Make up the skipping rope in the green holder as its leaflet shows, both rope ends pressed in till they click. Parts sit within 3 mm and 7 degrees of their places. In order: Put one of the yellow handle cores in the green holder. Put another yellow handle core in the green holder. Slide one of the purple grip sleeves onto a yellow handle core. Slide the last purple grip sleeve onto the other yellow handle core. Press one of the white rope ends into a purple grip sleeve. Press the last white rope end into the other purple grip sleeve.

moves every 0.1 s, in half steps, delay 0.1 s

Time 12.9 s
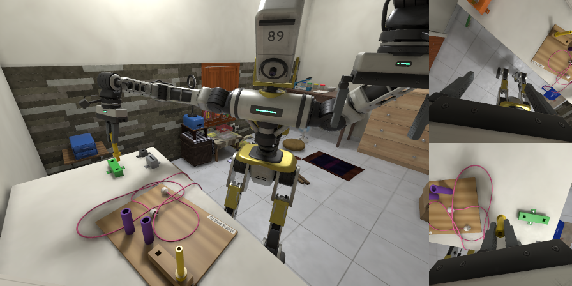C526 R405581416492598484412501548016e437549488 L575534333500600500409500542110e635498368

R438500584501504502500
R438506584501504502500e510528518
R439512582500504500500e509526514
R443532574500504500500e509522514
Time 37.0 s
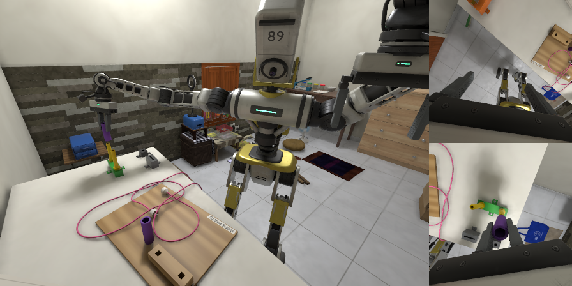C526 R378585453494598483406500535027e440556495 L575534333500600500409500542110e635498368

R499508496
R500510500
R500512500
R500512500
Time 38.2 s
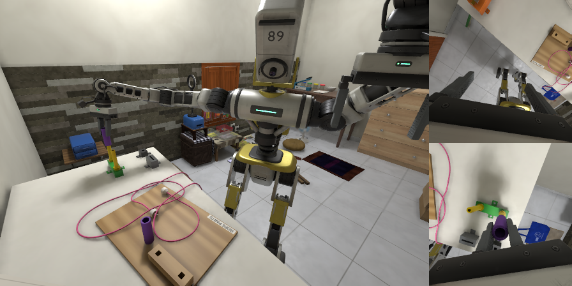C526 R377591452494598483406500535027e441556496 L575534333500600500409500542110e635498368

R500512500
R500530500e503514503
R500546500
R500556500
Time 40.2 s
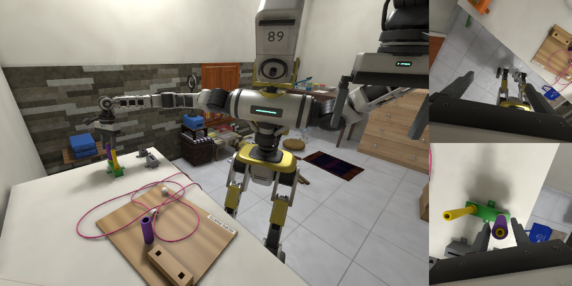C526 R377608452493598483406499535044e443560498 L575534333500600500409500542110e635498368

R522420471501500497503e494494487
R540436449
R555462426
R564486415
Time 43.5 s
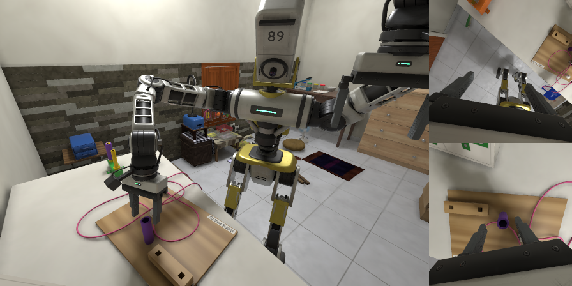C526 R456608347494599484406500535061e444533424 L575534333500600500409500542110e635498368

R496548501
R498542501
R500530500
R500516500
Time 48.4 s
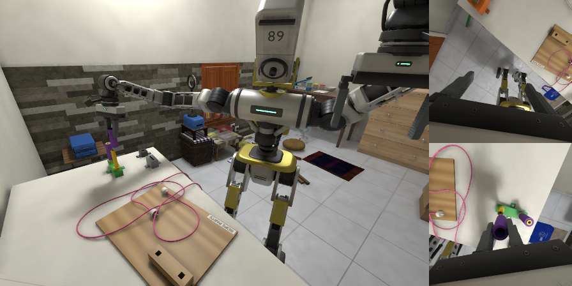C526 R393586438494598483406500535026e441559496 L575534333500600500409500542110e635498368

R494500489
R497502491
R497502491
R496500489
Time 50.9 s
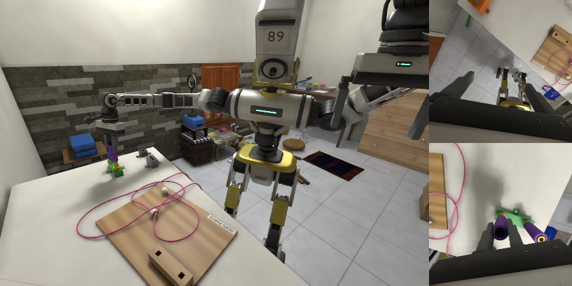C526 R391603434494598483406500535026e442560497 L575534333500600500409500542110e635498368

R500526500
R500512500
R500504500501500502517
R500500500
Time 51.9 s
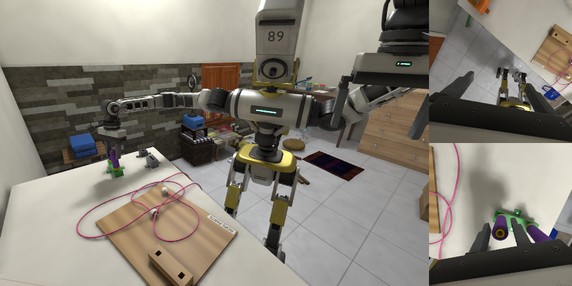C526 R391610434493598483406499535043e442559498 L575534333500600500409500542110e635498368

R513432494504492501500
R525422487511482502500
R551438475518468504500
R572466463523460505500
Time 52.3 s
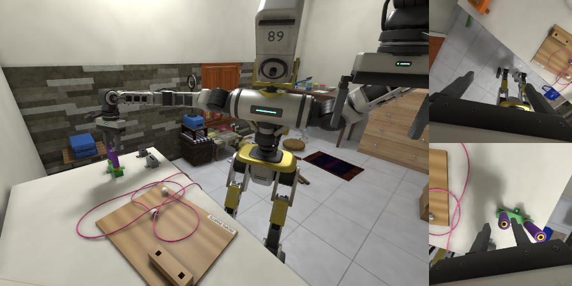C526 R394597433493599486404497529043e441557496 L575534333500600500409500542110e635498368

R585488457523462505500
R590502453518468504503
R591508450518468504500
R591510450520464504500
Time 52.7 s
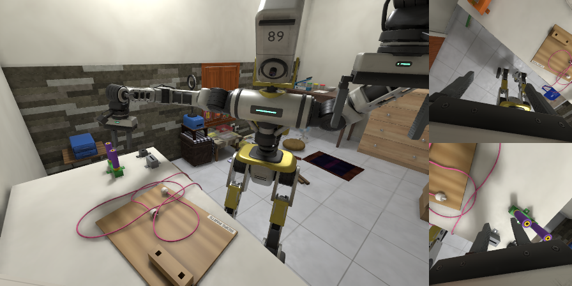C526 R411593424490600500400490501043e438552491 L575534333500600500409500542110e635498368

R591510450520462504500e485454442
R590510453520464504500e483450432
R588506454519464506500e488446420
R589512451521464506500
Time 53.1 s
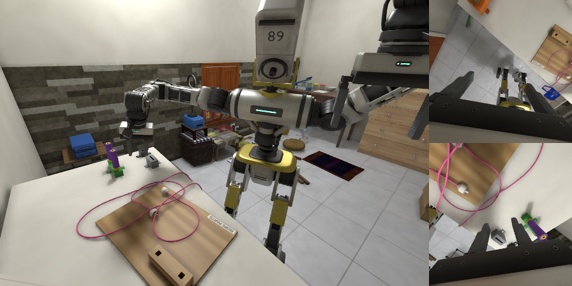C526 R431595413485598512405488472046e434543478 L575534333500600500409500542110e635498368

R589514451518464504500
R587522452518466504500
R578538457521462506500
R565556461523456505500e527488379
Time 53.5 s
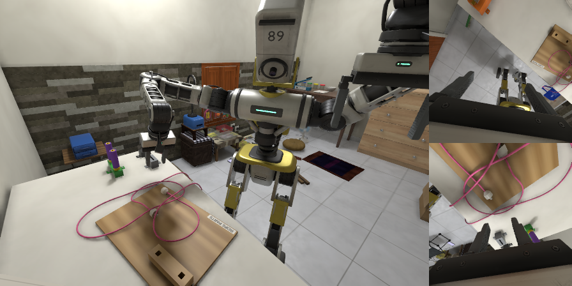C526 R450598403476595522416490446046e434533455 L575534333500600500409500542110e635498368

R544572473522460503500e527506398
R525578485518468504500
R509564495509480503500
R500542500504488501500
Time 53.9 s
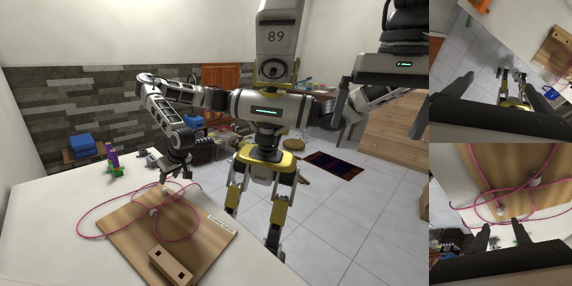C526 R460610397466590528433498425046e439534433 L575534333500600500409500542110e635498368

R496520501
hold
R500500500
hold
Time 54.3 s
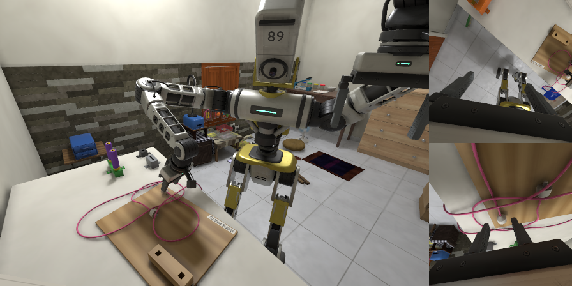C526 R460618397463588528440500420046e440536430 L575534333500600500409500542110e635498368

hold
hold
R489510506500502500500
R481524513500504500500e490522514
R478538516500504500500e486536520
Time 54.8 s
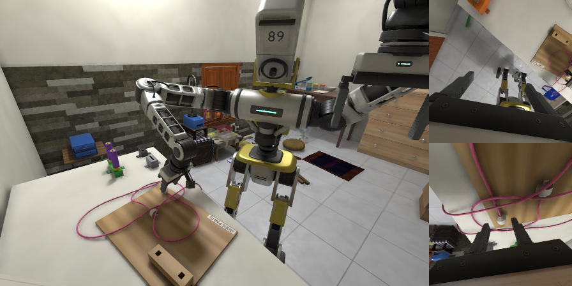C526 R459620398463588529439500421046e440537431 L575534333500600500409500542110e635498368

R478544516
R482540515
R487528511e493520511
R493514504e497520505
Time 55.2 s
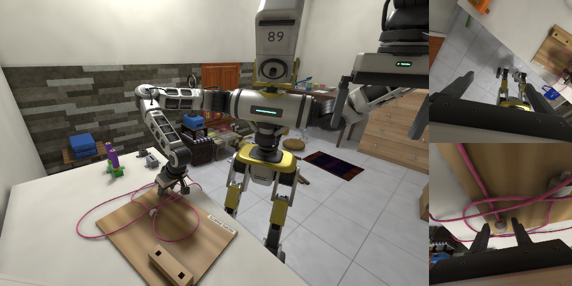C526 R455628401463588529438500422046e437543434 L575534333500600500409500542110e635498368

R498504501
hold
R502500499500500500460
R500500500500500500460
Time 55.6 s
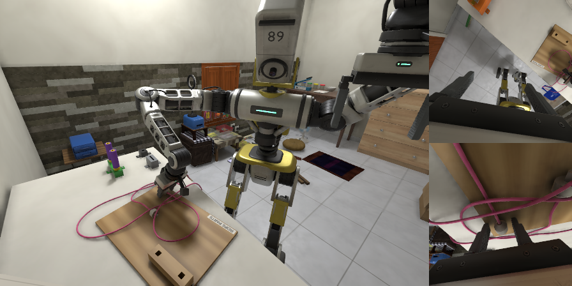C526 R454629401463588529438500422046e436545435 L575534333500600500409500542110e635498368

R500500500500500500464
hold
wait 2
R500480500
R498458501
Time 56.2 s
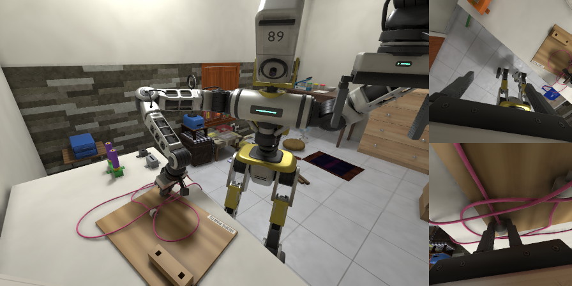C526 R454629401463588529438500422025e437545435 L575534333500600500409500542110e635498368

R496434501494506496500
R495416504486512490500
R494404506480516486500
R490402508477518482500
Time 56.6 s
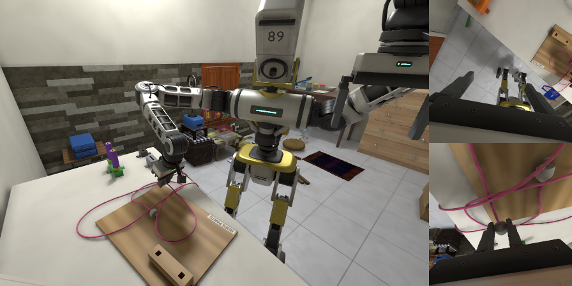C526 R454616401468591526434498425025e434540444 L575534333500600500409500542110e635498368

R482404510477520480500
R474408517475520481500
R460420526475520481500
R446432535474522479500
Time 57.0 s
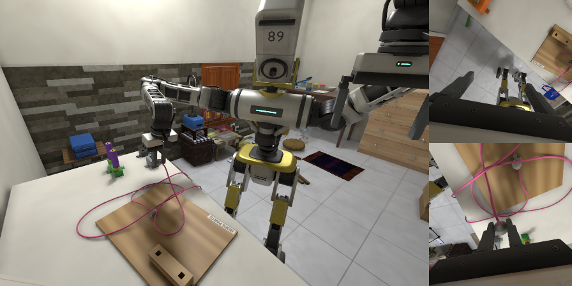C526 R450595404484598511424495435025e433539465 L575534333500600500409500542110e635498368

R434450541474522479500
R425466546475520481500
R422474550477518482500
R420476552478518484500
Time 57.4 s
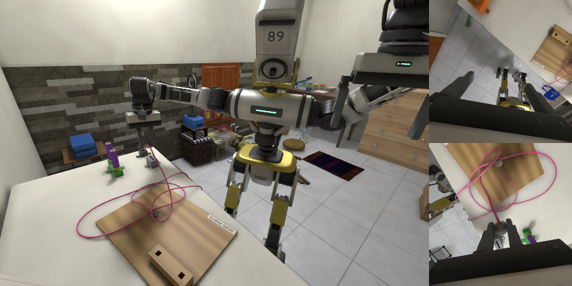C526 R436583413499600493414496449025e436548486 L575534333500600500409500542110e635498368

R420476550478518484500
R420476550476520485500e519534532
R417476549471520489500e520542529
R417476547466522493500
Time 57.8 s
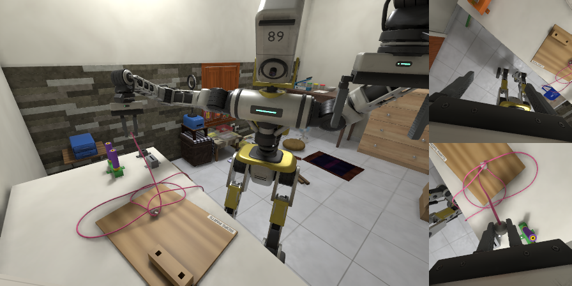C526 R419578424510596474407499462025e441556497 L575534333500600500409500542110e635498368

R417476547465524495500
R415474548463524498500
R413474548466522499500
R413478548465522497500e502512499
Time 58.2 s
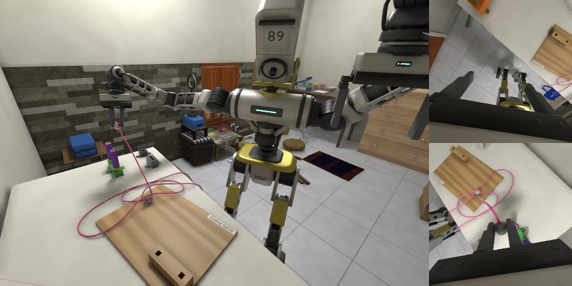C526 R401573434508585448402496479025e445562502 L575534333500600500409500542110e635498368

R415494548461526496500e504520501
R420514544456530496500e511528507
R435544532456530496500e523546513
R454570520459526497500e532562514
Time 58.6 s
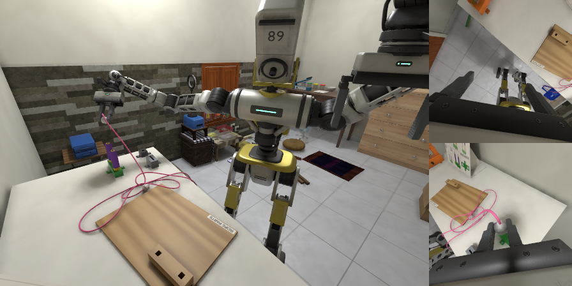C526 R382571445498566425400496499025e446566502 L575534333500600500409500542110e635498368

R472582511470520498500e531560511
R485582507482512498500e524548502
R494564502
R498542501
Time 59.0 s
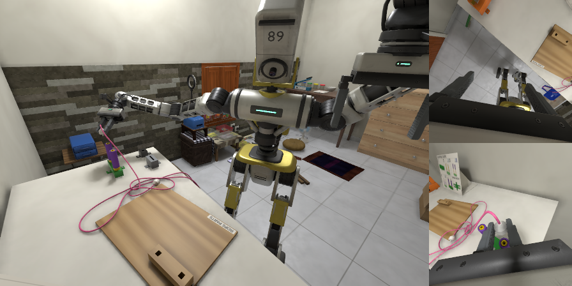C526 R375588448487548413401500514025e452578504 L575534333500600500409500542110e635498368

R500518500
R502506499
R502500499
hold
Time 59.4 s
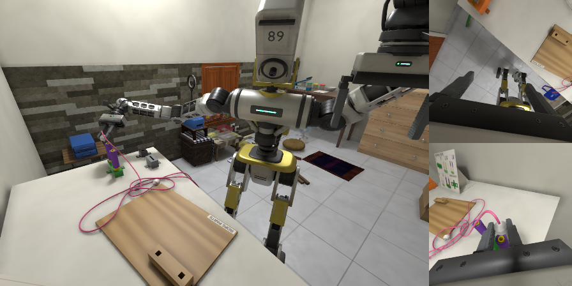C526 R375593448487547413401500515025e453580504 L575534333500600500409500542110e635498368

hold
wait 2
R501500502498500501500
R504500505
R505500509
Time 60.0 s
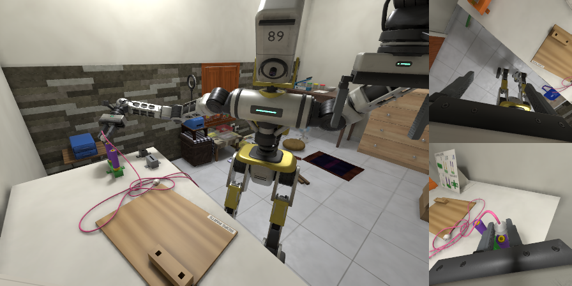C526 R375593448487547413401500515025e453580504 L575534333500600500409500542110e635498368

R508500510497500499500
R508502510
R505502509497500499500
R503506503
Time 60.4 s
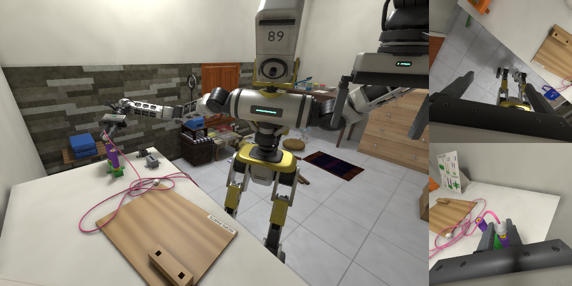C526 R377593450487546412401500515025e455581505 L575534333500600500409500542110e635498368

R501510502
R500512500
R500512500
R500512500
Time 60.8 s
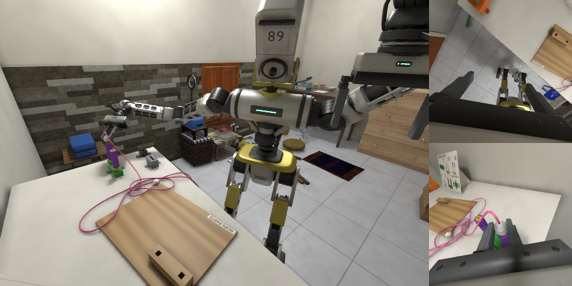C526 R377596451487545412401501515025e455582505 L575534333500600500409500542110e635498368

R500512500
R500508500
R500506500
hold
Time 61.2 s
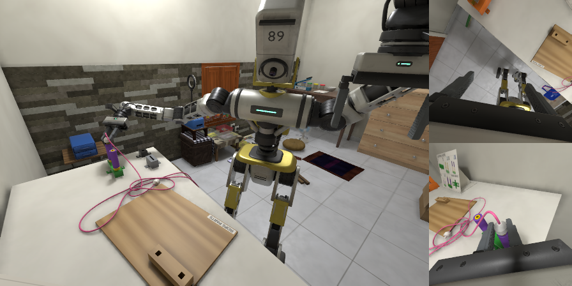C526 R377597451487545411401500515025e455582505 L575534333500600500409500542110e635498368

hold
R500514500
R500522500
R500522500
R501524502
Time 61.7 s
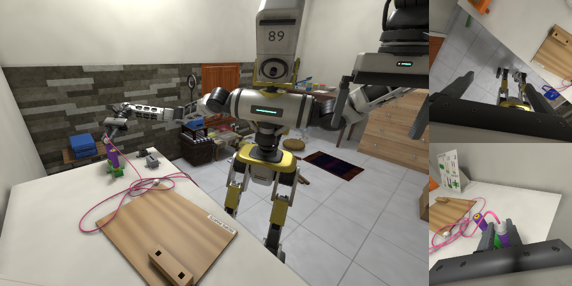C526 R377598450487544411401500515025e456583505 L576534333500600500409500542110e635498368

R499524503
R498524501
R500516500
R501508502
